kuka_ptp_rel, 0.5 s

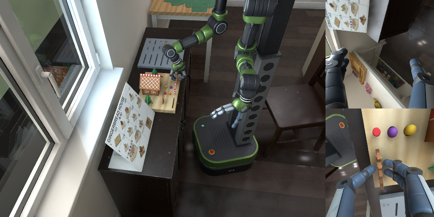R joints -11 -4 84 17 -109 31, 368 -138 854, 10 -3 -100, 94 -32 10, 16, tips 0 -17 145, 12 16 146, -12 16 147. L joints 71 -24 137 0 -105 -71, 250 449 1091, 68 10 -73, -74 8 -67, 126, tips 0 75 145, 12 -74 147, -12 -74 147. Torso joints 819. Base. Camera 632 1220 2161, -7 -65 -76, -98 17 -5

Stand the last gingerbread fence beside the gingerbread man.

R: PTP_REL {A1 6.74, A2 -7.10, A3 13.55, A4 -2.96, A5 0.23, A6 -5.15}
L: PTP_REL {A1 -0.10, A2 0.01, A3 0.00, A4 -0.03, A5 -0.01, A6 0.09}
